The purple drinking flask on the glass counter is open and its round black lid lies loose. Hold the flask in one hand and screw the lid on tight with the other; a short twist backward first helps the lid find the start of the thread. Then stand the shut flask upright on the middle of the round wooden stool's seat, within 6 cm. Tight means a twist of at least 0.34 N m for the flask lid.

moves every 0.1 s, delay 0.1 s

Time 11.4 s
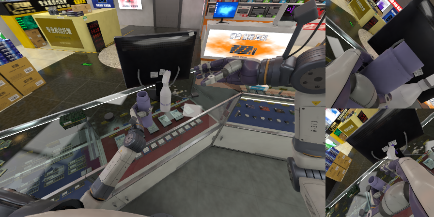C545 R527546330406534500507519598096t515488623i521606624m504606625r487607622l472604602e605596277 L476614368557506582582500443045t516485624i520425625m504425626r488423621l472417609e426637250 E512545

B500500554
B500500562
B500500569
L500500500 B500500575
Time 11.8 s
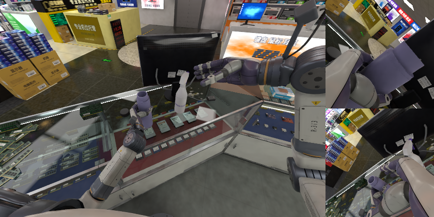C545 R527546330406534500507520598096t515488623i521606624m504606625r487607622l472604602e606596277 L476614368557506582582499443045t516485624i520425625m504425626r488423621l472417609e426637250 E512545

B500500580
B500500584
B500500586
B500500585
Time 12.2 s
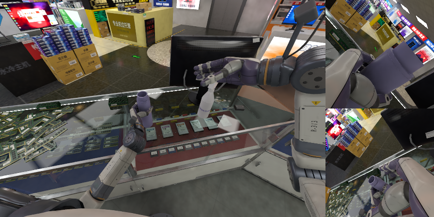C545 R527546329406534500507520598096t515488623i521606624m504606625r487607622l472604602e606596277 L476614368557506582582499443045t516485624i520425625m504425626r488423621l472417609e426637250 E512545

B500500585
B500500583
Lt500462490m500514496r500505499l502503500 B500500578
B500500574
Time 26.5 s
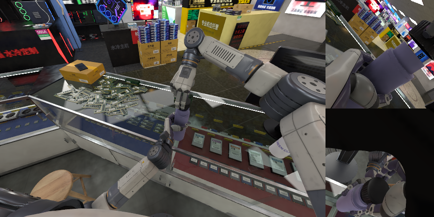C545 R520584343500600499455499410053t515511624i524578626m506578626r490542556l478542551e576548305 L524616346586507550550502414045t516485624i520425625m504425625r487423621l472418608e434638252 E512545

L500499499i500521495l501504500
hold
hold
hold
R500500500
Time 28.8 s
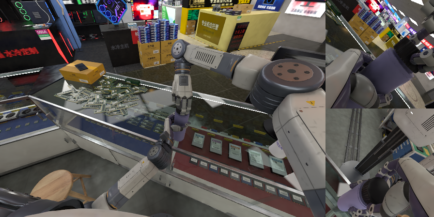C545 R521592344499600497501497400053t516511624i524578626m506578626r490542556l478542551e564540306 L524615346586507550550502414045t516486624i520426625m504426625r487423621l473418608e435638251 E512545

R500501500500496500500e495496500
R500501499500496500500e495493500
R500501499500494500500e495493499
R500501499500493500500
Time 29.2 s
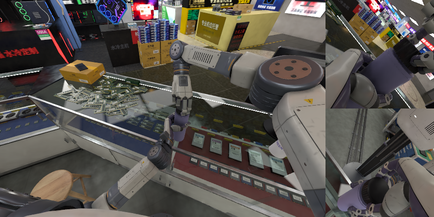C545 R521593344499600497507497400053t516511624i523578626m506578626r490542556l478542551e562538306 L524616346586507551551501414045t516486624i520426625m504426625r488423621l472418608e434639251 E512545

hold
R500501500t497512499i500494499m500493498r500501499e497498500
Re497497500
hold
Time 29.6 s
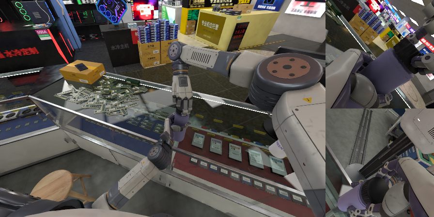C545 R521593344499600497511497401052t517511624i524578625m506578625r490543556l478542551e561537306 L524616346586507551551501414045t516486624i520426625m504426625r488423621l472418608e435639251 E512545

hold
Rt495512499
R500501500500502500500t496522497i500490499m500489497r500500501l501499501
R500501500500508500500t498535493i499483497m500483495e506508502
R500502500499517500500t499538491i499481497m500481494e514514501
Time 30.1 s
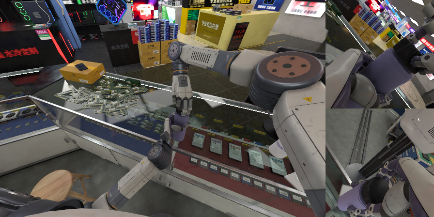C545 R521593344499600497509497400052t516511624i524578625m506578625r490543556l478542551e562538306 L524616346586507551551501414045t516485624i520426625m504426625r488423621l472418608e435639251 E512545

R500502499499526500500t500539490i498480496m500479493
R501501499500536500500t503539490i498481496
R500501499500544499500t506539490 Lt499462490
R500501499500551499500r500501499
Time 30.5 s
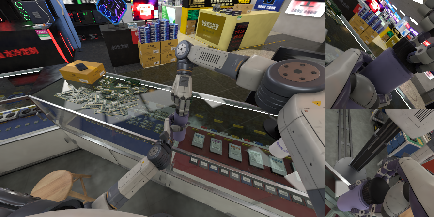C545 R521593343498600497478497403050t511512624i525576625m507578625r490543557l478541551e570541305 L524616346586507550550501414045t516485624i520426625m504426625r488423621l472418608e434638251 E512545

R500501499500555500500e556507483
R500501499500556500500
R500501499500558500500
R500500499500558500500t507539490i497482496l500501499e547484471
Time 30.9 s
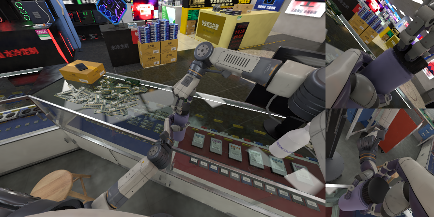C545 R521593343499600499414498450050t512512624i525576625m507578625r490543556l478541551e594541297 L524616346586507550550501413045t515485624i520426625m504426625r488423621l472418608e434638252 E512545

R499501499500558500500
R499501498500554500500e525463472
R499501498501549500500
R499501499501545500500e493444480
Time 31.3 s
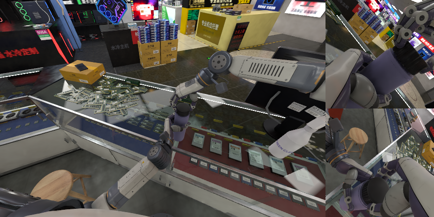C545 R520593343499600499403499523050t514512625i525577625m506578625r490543556l478542550e605528287 L524616346586507550550502413045t514486624i520426625m504426625r488423621l472418608e434639251 E512545

R498501500500541500500
R498501499500539500500e451425484
R498501499500537499500 Lt502462490l500504501
R500501499500532499500e414431480
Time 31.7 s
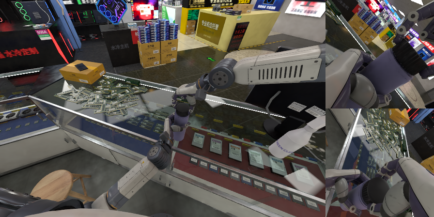C545 R520594343499600500430499571050t514512625i525576625m506578625r490543556l478542550e588501280 L524616346586507550550502414045t513486624i520426625m504426625r488423621l472418608e434638251 E512545

R500501499500526499500t507540490m499480494e433458485
R501501499500522499500e459480491
R502501500500521499500e480492497
R502502501500521499500e493500502
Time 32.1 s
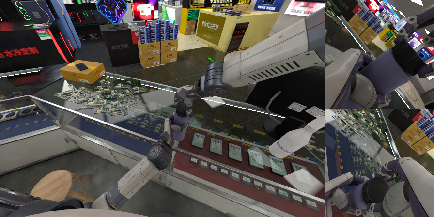C545 R520593343499600501459499591051t516512625i525577625m506578625r490543556l478542550e570489276 L524615346586507550550502414045t513486624i520426625m504426625r488423621l472418609e435639251 E512545

R500502500500522499500e502506507 Lt503462491l500503500
R498502500500534499500e505513514
R498501500500547499500e503521523
R498501500499555499500e498531531 L500499500
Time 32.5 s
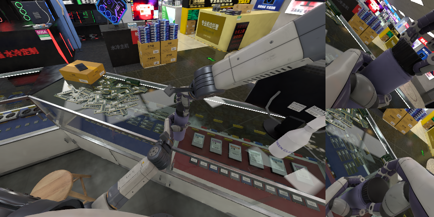C545 R520593344500600501497499600051t516512625i524577625m506577625r490543556l478542550e571493280 L524616346586507550550502414045t514486624i520426625m504426625r488423621l472418608e434639251 E512545

R499501501499558499500t503540489i497481496e494539537
R499502501499558499500e492547539
R499502500499556499500e486547536 Lt503462490l501504500
R499502499499552499500e480540528
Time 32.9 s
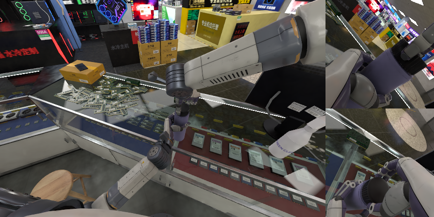C545 R520594344501600500568499573050t515512625i523577625m505577625r490543556l478542550e568510294 L524616346586507550550501414045t515486624i520426625m504426625r488423621l472418608e434639251 E512545

R498501499499546499500e483538523
R498501498499539499500e489540520
R499501498498534499500e494539517
R501501499499528499500e495534513 Lt501464491r500504500l500504501
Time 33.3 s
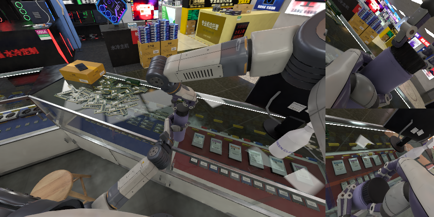C545 R520593344501600499597499522051t514511625i523577625m505577625r490543556l478542550e563524302 L524616346586507550550501413039t515482623i520428625m504429624r488426621l472419608e435638252 E512545

R502501500499523499500e496528510 Lt502468492r500504500l501505501
R501501500499518500500t509540490
R501501499499515500500
Rt512540490 Lr500504499l501503500
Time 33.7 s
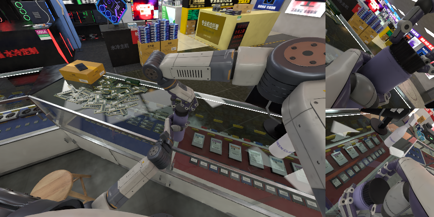C545 R520594344501600498600499493050t510511624i524576625m506578625r490543556l478542550e562532304 L524616346586507550550502413037t515481623i520428624m504430624r488427621l472419609e434638252 E512545

R500501499499505499500
Rt514540490
hold
R501501499500501500500
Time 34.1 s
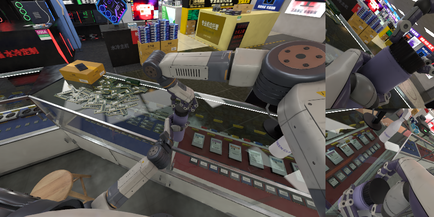C545 R520594344501600497599498488050t510511624i524576625m506578625r490543556l478542550e561532305 L524616346587507549549502413037t515481623i520428624m504430624r488427621l472419609e434638252 E512545

Rt514541489
R501500500
Rt508521497i499491498m500489497
Rt499500500i500499500m500499500
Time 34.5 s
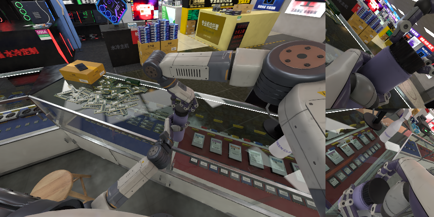C545 R520594344501600498599499489050t511511624i524576625m506578625r490543556l478542550e561532305 L524616346587507549549502413037t515481623i520428624m504430624r488427621l472419609e434638252 E512545

Rt500498500i500502500m500502500
Rt500497500i500505500m500504500
R500501499t502493500i500512500m500511500r500499502l500499501
Rt504490500i500514500m500513500r500496504l501498505
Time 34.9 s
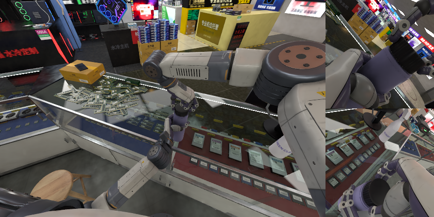C545 R520594344501600497599499488056t510508624i524578625m506580625r490543556l478542550e561532305 L524616346586507550550502413037t515481623i520428624m504430624r488427621l473419609e434638252 E512545

Rt504493500i499510500m500509500r500499505l500498504
Rt503499500r500499503l501498506
R500493500500496500500t501502500r500501504
R500481500500489500500l501499504
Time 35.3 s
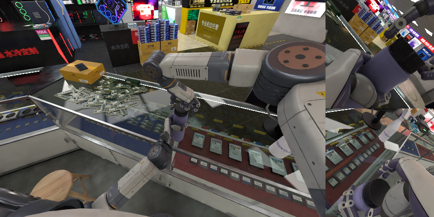C545 R520594344501600497599498487076t514500624i524591625m506592625r490541561l479539556e561532304 L524616346586507550550502414037t515481623i520428624m504430624r488427621l473419609e435639251 E512545

R501469500500480500500t500502500r499500503l500500502e509475491
R502463499500473500500e510460484
R504462499500469500500r500500502l500500501e512450477
R506463498500467500500r500500502e518456476
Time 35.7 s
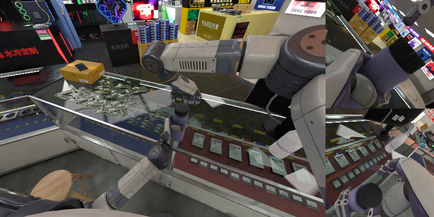C545 R521584344502600497599499511074t515502624i523591625m506592625r490541564l479539559e564523301 L524616346586507550550502414037t515481623i520428624m504430624r488427621l473419609e435638251 E512545

R508465499501466500500e526469478 L494499500500498500500
R509466500502465499500r500499501e533479479 L484498501500495500500
R513464500504466497500e536481477 L472497502500492500500
R517461498508468495500e540481473 L462496502500490501500
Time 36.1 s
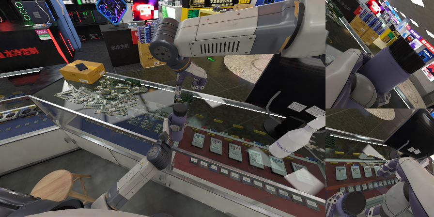C545 R524568344504600501580497560074t515502624i523591625m506592625r490541566l479539560e577507290 L520615346584507554554502416037t515481623i520428624m504430624r488427621l473419609e433638248 E512545

R521459497513470494500e545483468 L455496502500489501500
R525456496516470494500e551490464 L450495503500488500500
R527457496517472493500e553501465 L449495503500487500500
R529458497517473493500e554507463 L448494504500486500500
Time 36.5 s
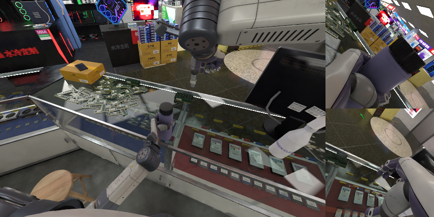C545 R532554344507598517552481583074t515502624i523591625m506592625r490540566l479539560e591503281 L504614348576507564564502423037t515481623i520428624m504430624r488427621l473419609e428638243 E512545

R526463498516475494500e549510464 L449495504500486500500t504469492m500509497r500504499l500504500
R523467499514478495500e543512465 L447495504501486500500
R518473498511482496500 L448495504500487500500
R514478498509486497500 L450495504500487500500
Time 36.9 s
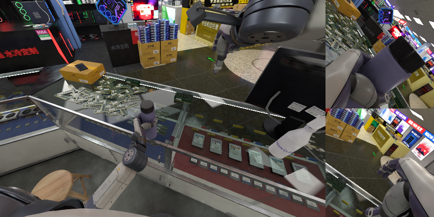C545 R543537344505590543515457589074t515502624i523591625m506592625r490540566l479539560e613508264 L480612350561507579579502439037t516481623i520428624m504430624r488427621l472420609e421635235 E512545

R510484499507490498500 L452495504500487500500
L457497503500488500500t501469492m501509497l501504500e493496491
L462496503500490500500e491497495
R499500501500500500500 L467497503500492500500e493498497
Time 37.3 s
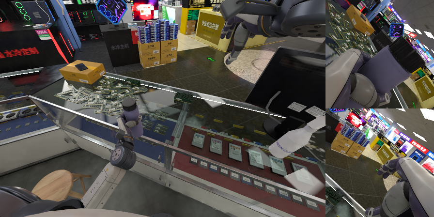C545 R546531344501586550504450586074t515502624i523591625m506592625r490540566l479539560e618511260 L461610351547507588588502452037t516481623i520428624m504430624r488428621l472420608e418634231 E512545

L471497503500493500500e496499497
L477497502500493500500e497498498
L484497501e498499499
R501501499 L493499500500497501500e499500499
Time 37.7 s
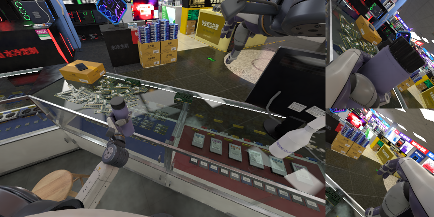C545 R546531344502586550504450586074t515502624i523591625m506592625r490540566l479539560e619510260 L451609352540506592592502460037t516481623i520428624m504430624r488427621l472420608e418633230 E512545

hold
hold
hold
hold
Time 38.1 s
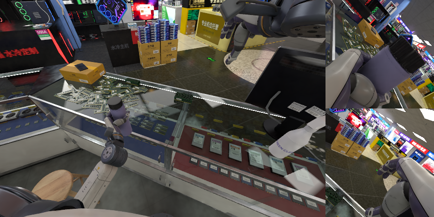C545 R546531344502586550504450586074t515502624i523591625m506592625r490540566l479539560e618510260 L449609352537506593593503462037t516481623i520428624m504430624r488427621l472420608e417633230 E512545

B500500508
B500500523
B500500541
L498500500t500469492 B500500555
B500500566
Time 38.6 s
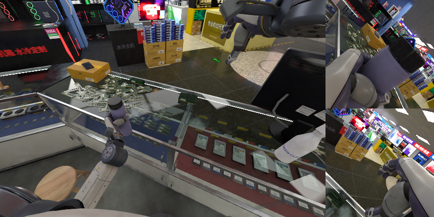C545 R546531344501586550504450586074t515502624i523591625m506592625r490540566l479539560e617510263 L449609352537506593593503462037t516481623i520428624m504430624r488427621l472420608e416633228 E512545

B500500572
B500500573
B500500571
B500500563
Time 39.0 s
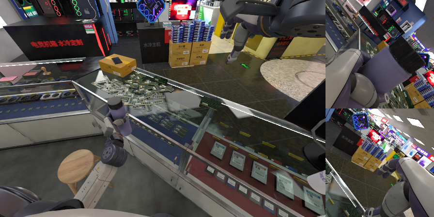C545 R546531344502587550504450586074t515502624i523591625m506592625r490540566l479539560e617510263 L449609352538506592593503462037t515481623i520428624m504430624r488427621l472420608e417633228 E512545

B500500552
B500500538
B500500522
hold
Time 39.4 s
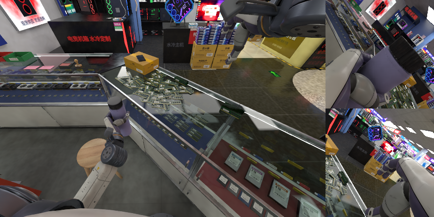C545 R546531344502587550504450586074t515502624i523591625m506592625r490540566l479539560e619510260 L449609352538506592593503462037t515481623i520428624m504430624r488427621l472419608e417633229 E512545

hold
hold
hold
hold
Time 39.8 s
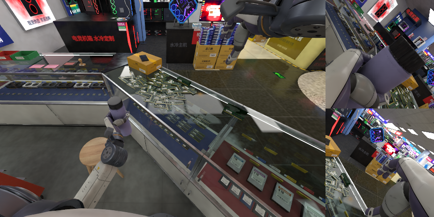C545 R546531344501586550504450586074t515502624i523591625m506592625r490540566l479539560e618510260 L449609352537506593593503462037t515481623i520428624m504430624r488427621l472419608e417633230 E512545

hold
L500500500
R501503499e500503500 L501502499e500503500
R501507499e500507500 L501506499e500507500
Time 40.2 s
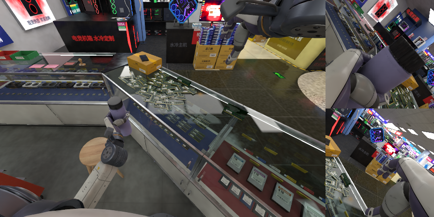C545 R546531344502586550504450586074t515502624i523591625m506592625r490540566l479539560e619510260 L449609352537506593593503462037t515481623i520428624m504430624r488427621l472419608e417633230 E512545

R500511500e500511500 L500510499e499511500
R500513500e500514500 L500513500e499514501
R500517500e500517500 L500516500e499518501
R500520500e500521500 L500520500e500521501
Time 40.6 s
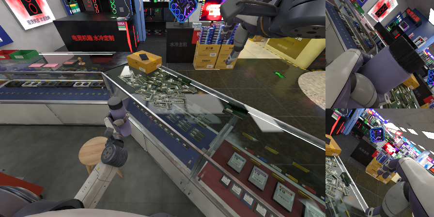C545 R546531344502586550504450586074t515502624i523591625m506592625r490540566l479539560e619512260 L449609352537506593593503462037t515481623i520428624m504430624r488427621l472419608e417634230 E512545

R500523500e500523500 L500523500e500523500
R500526499e501525501 L500526500e501523498
R500529499e501525501 L500527500e501522497
R500526499e501523500 L500525499e501522498
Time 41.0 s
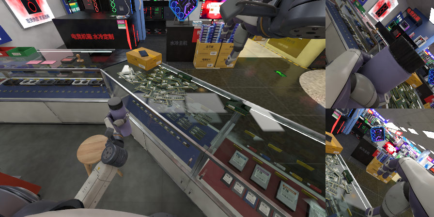C545 R546532344501586550504450586074t515502624i523591625m506592625r490540566l479539560e619512260 L449610352537506593593503462037t515481623i520428624m504430624r488427621l472419608e418634229 E512545

R500523500e500522500 L500523499e500522500
R500522500e500523500 L500522499m500508498r500504499l502505500e499523500
R500522500e500523500 L500521500e499523501
R500522500e500523500 L500521500e500523501
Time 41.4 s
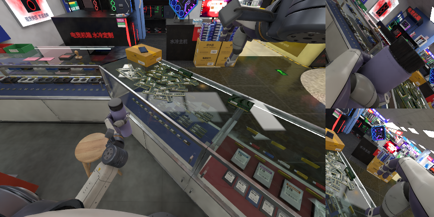C545 R546533344501586550504450586074t515502624i523591625m506592625r490540566l479539560e619511260 L449611352537506593593503462037t515481623i520428624m504430624r488427621l473419608e418633229 E512545

R500523499e500523500 L500522500e500523501
R500522499e500523500 L500522500e499523501
R501523499e500523500 L500522499e499523500
R501522500e500523500 L500521499e499523501
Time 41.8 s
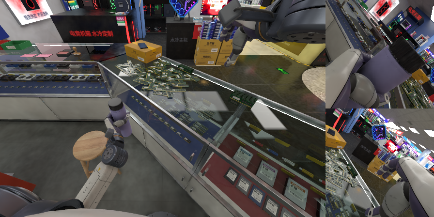C545 R546533344502586550504450586074t515502624i523591625m506592625r490540566l479539560e619511260 L448611352537506593593503462037t515481623i520428624m504430624r487428621l473420608e418633229 E512545

R500523500e500523500 L501522500e500523500
R500522500e500522500 L501522500e500523501
R500522499e500522500 L500522500e500522501
R500521499e500522500 L500521499e499522500
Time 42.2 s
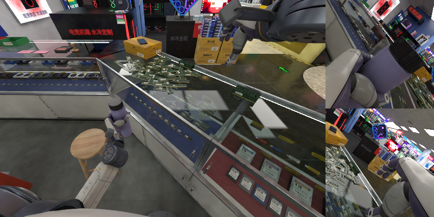C545 R546533344502586550504450586074t515502624i523591625m506592625r490540566l479539560e619512260 L449611352537506593593503462037t515481623i520428624m504430624r487428621l473420608e418634229 E512545

R500523499e500523500 L500522499l500504501e499522500
R500523500e500522500 L500522500e500522500
R500523500e500522500 L500522500e500522500
R500521500e500522500 L500521500e500522501
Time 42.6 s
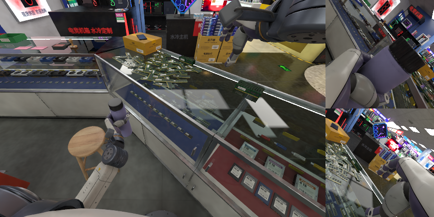C545 R546533344502586550504450586074t515502624i523591625m506592625r490540566l479539560e619512260 L449611352537506593593503462037t515481623i520428624m504430624r487427621l472419609e418634229 E512545

R500521500e500522500 L500521499l501503500e499522501
R500521500e500522500 L500520500e499522501
R500523499e500522500 L500522500e500522500
R500522499e500522500 L500521500e500522500
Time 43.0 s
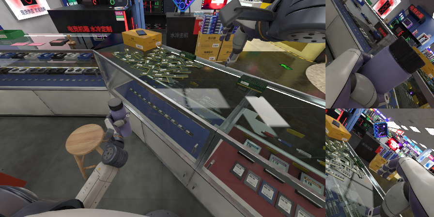C545 R546533344501586550504450586074t515502624i523591625m506592625r490540566l479539560e619512260 L449611352537506593593503462037t515481623i520428624m504430624r487427621l472419609e418634229 E512545

R501521500e500522499 L500521499e499522501
R501521500e500523500 L500521499e499523501
R500522500e500523500 L500522500e499523501
R500523499e500523500 L500522500e500523501
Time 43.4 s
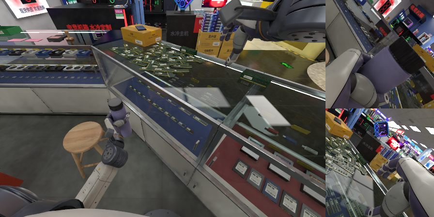C545 R546533344502586550504450586074t515502624i523591625m506592625r490540566l479539560e619511260 L449611352537506593593503462037t514481623i520428624m504430624r487427621l472419609e418633229 E512545

R500524499e500523500 L500523500e500523500
R500523499e500523500 L500522500e500523500
R500523500e500523500 L500522500e500522500
R500521500e500521500 L500520500e499522501
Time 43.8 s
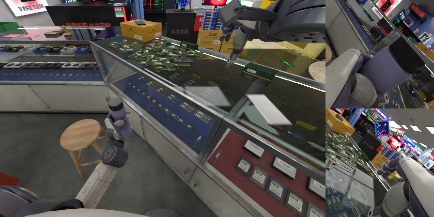C545 R546533344502586550504450586074t515502624i523591625m506592625r490540566l479539560e619511260 L448611352537506593593503462037t514481623i520428624m504430624r487427621l472419609e418633229 E512545

R500522500e500522500 L500522499t503469493i501518497e499522500
R500522500e500522500 L501522499e499522501
R500523500e500523500 L501523499e500523500
R500522500e500522500 L500521500e500523501
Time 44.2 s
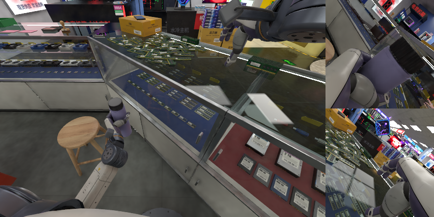C545 R546533344502586550504450586074t515502624i523591625m506592625r490540566l479539560e619511260 L449611352537506593593503462037t515481623i521428625m504430624r487427621l473419609e418633229 E512545

R500520499e500522499 L500520500e499523502
R500518499e499521499 L500517500e497523503
R500514499e499518499 L500513500e498519503
R500511500e500513500 L500510500e499514502
